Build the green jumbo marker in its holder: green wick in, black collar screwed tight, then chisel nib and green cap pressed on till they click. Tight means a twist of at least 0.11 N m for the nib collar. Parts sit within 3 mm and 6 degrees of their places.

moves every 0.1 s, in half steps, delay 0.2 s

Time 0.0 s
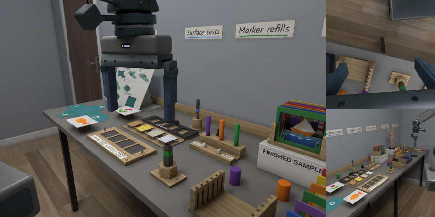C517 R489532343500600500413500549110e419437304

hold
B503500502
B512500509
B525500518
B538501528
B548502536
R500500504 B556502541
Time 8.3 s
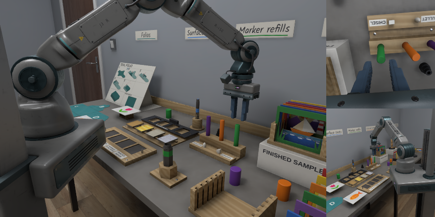C517 R565571439500600500433500575028e491470424

R498524499
R500512500
R500504500
hold
R500500500500500500494
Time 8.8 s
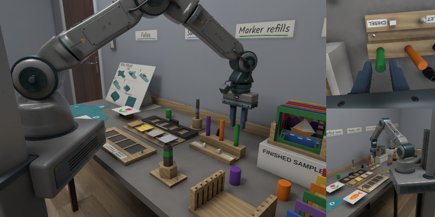C517 R566577439501600500433500575028e492472424

hold
hold
R500500500500500500494
hold
R500500500500500500494
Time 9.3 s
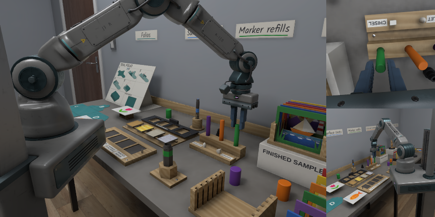C517 R566577439501600500433500575016e492473424

hold
hold
R498496499
R498476499
R500452500
R500430500
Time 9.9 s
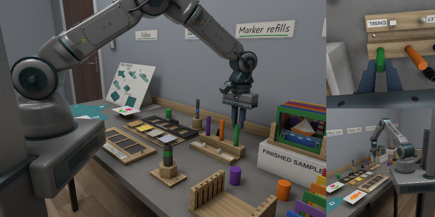C517 R565576439500600500433500575015e491472424

R498420499
R494404498500504500500
R486396492500508500500
R463404479499512502500
R438424466499516502500
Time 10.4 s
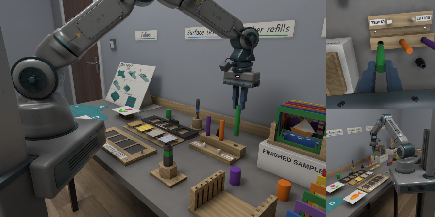C517 R564553438501600500435500576015e484461422

R416454455500520500500
R404478448500522500500
R399494446499522502500
R401498445499520502500
R401500445499520502500
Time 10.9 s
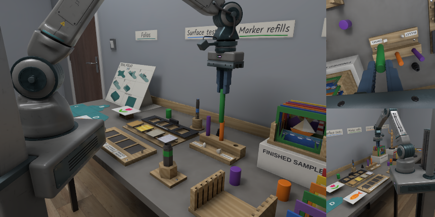C517 R543542427501600500450500586015e465444417

R399500446500520500500
R399500446500520500500
R400498447499520502500
R402500448499522502500
R410506450499520502500
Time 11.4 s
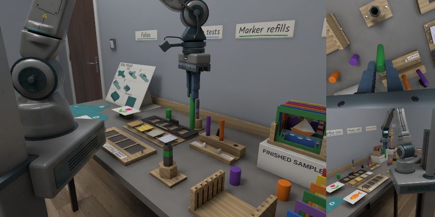C517 R519542414501600500465500594015e449434412

R434520464500514500500
R465530480
R490524494499502502500
R498510499
hold
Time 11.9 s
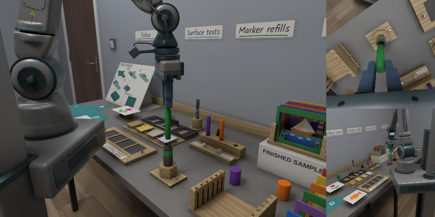C517 R502547405501600500476500597015e435430408

hold
R501508503
R500518504
R499522504
R499518502
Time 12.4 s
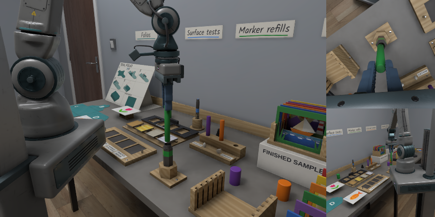C517 R502549405500600500477500597015e438431409

R500512500
R500504500
hold
hold
hold
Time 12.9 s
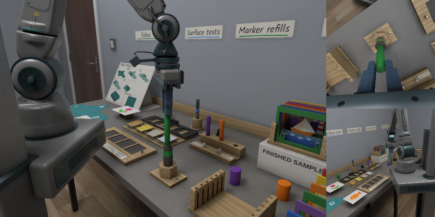C517 R502552405500600500477500597015e440431409

R500522500
R500548500
R502570501
R501578498e567524498
R498576499
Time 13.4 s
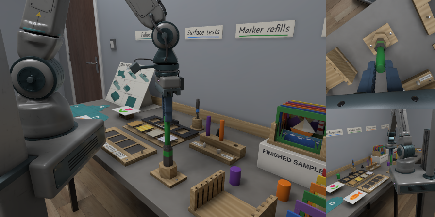C517 R502560405500600500476500597015e447434410

R500564500
R500544500
R500526500
R500512500
hold
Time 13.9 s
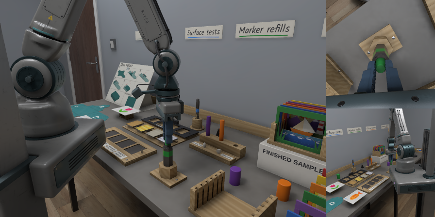C517 R502574405500600500476500597015e459439410

hold
hold
R498498499500500500515
hold
R500500500
hold
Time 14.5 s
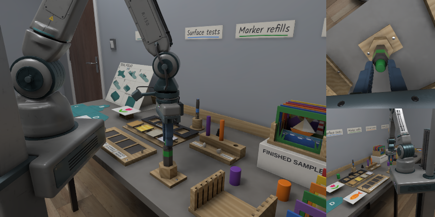C517 R502575405500600500477500597030e460440410

R503488503500498500500
R504466506500492500500
R519458524500484500508
R543472555500476500500
R564488580500470500500
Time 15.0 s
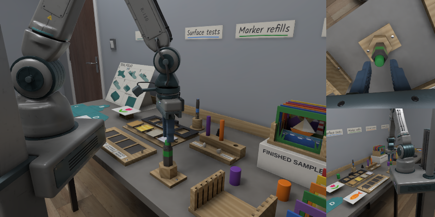C517 R504570407500600500471500596035e456438410

R569498588500468500500
R567500588500468500500
R567500588500470500500
R569500588500470500500
R569500588501468498500
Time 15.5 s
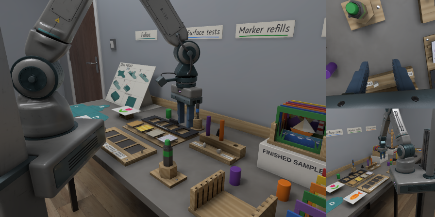C517 R521568429500600500446500584038e464443419

R569500588501468498500
R569500588503470499500
R569500588502470501500
R568500586500468500500
R567502588501468498500
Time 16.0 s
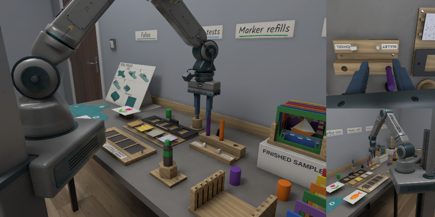C517 R539568452500600500425500566038e476454428

R567502588501470498500
R567514583501470498500
R562534579501468498500
R549562564500472500500
R532586540500478500500
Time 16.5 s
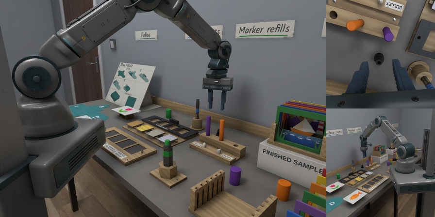C517 R555570473500600500410500544038e485467437

R514588518501484498500
R504570506
R502542501501496498500
R501518498
hold
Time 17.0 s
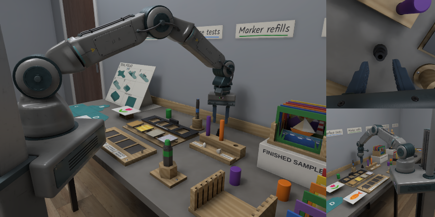C517 R561590480500600500404500529038e494488443

hold
hold
hold
R498518499
R498536499
R499548497
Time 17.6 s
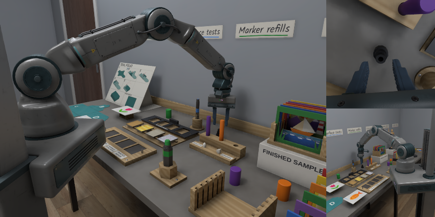C517 R561590480501600500404501529038e494489443

R501544498
R500532500
R500518500
hold
hold
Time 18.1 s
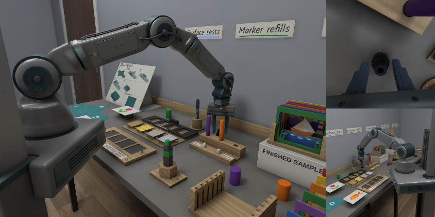C517 R561600480500600500404500529038e496495444

R500500500500500500492
hold
hold
R500500500500500500492
hold
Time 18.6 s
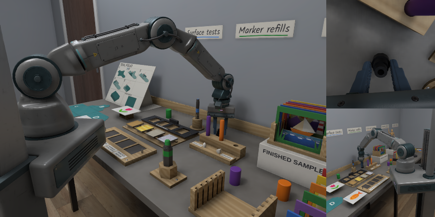C517 R561601480500600500404500529030e496495444

R500500500500500500492
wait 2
R500496500
R500476500
R500450500
R500420500
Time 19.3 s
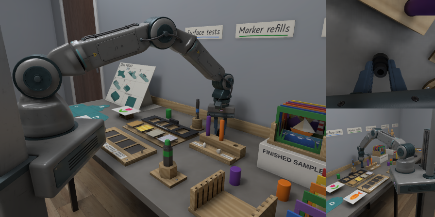C517 R561600480500600500404500529023e496494444

R498402499500496500500
R495392496500492500500
R490394488499486502500
R476408467499476502500
R460428448500468500500e469420445
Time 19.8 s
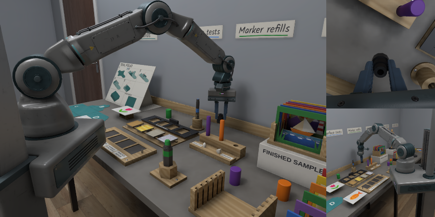C517 R560577479501600500403501526023e490478440

R448454435502466501500e466422438
R442476427499464502500
R441494426499464502500
R439498425500462500500
R440498421500464500500
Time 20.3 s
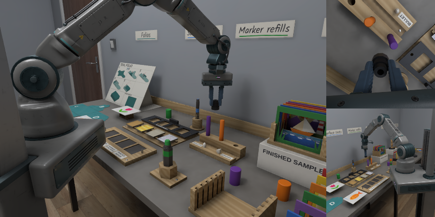C517 R548564464500600500400500496023e481459426

R440498421500464500500
R439502423499464502500
R439500423499464502500
R439500423500464500500
R438500423500462500500
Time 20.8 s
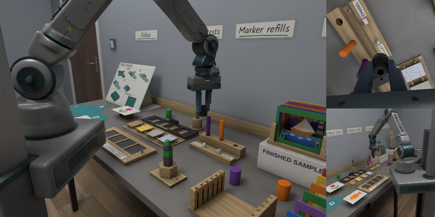C517 R532564444500600500407500464023e471448413

R438500423500462500500
R439498423499464502500
R439498423499464502500
R439500423500464500500
R441500424500464500500
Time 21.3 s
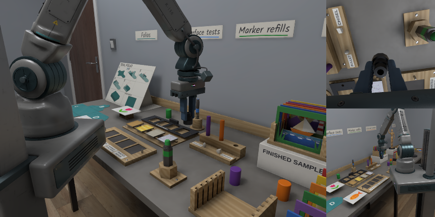C517 R518564426500600500422501437023e462441403

R444502427500466500500
R459508446500474500500
R472514466500480500500
R488510487499476502500
R497504497499464502500
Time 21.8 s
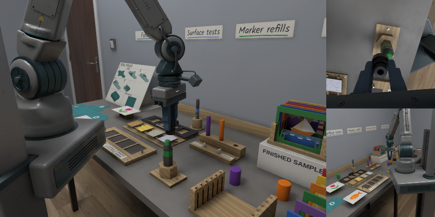C517 R503565406501600500446501416023e451436394

R500500500500442500500
R500500500501428498500
R500500500501436498500
R500500500500452500500
R500500500500474500500
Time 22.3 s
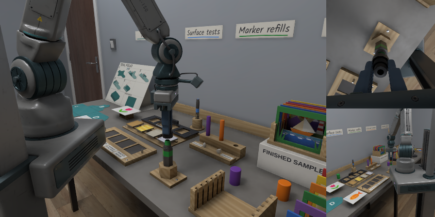C517 R502566405500600500489500401023e452437391

hold
hold
R498512499500500500500
R499526497
R499530497
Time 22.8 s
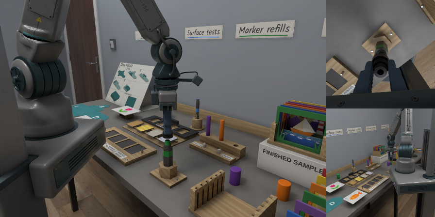C517 R502566405501600500505500400023e452437389

R500526500
R500520500
R500516500500504500500
R500510500500522500500
R500502500500546500500
